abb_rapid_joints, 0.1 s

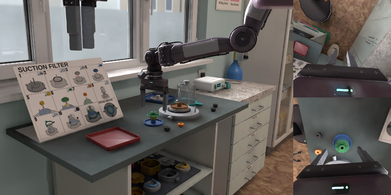R joints 15 -6 0 65 30 -78 74, 516 -205 82, 0 0 -100, 98 -19 0, 98. L joints -14 112 0 101 -72 18 106, 400 497 398, 0 0 -100, 0 100 0, 30. Torso joints 935. Base. Camera 96 959 438, 35 -90 -25, -93 -36 1
T_ROB_R: MoveAbsJ [15.5,-6.3,-0.3,64.8,29.6,-78.4,74.0], vmax, fine, tool0;
T_ROB_R: g_MoveTo 97.5;
T_ROB_L: MoveAbsJ [-14.1,111.9,0.4,100.7,-71.6,18.0,106.4], vmax, fine, tool0;
T_ROB_L: g_MoveTo 30.3;
Set_torso [934.9];
Set_base [0.0,0.0,0.0];

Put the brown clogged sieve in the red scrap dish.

T_ROB_R: MoveAbsJ [13.1,-2.9,-3.4,74.1,32.7,-86.7,72.3], vmax, fine, tool0;
T_ROB_L: MoveAbsJ [-14.3,112.0,0.6,100.7,-71.5,18.1,106.5], vmax, fine, tool0;
Set_base [-0.1,-0.2,0.0];
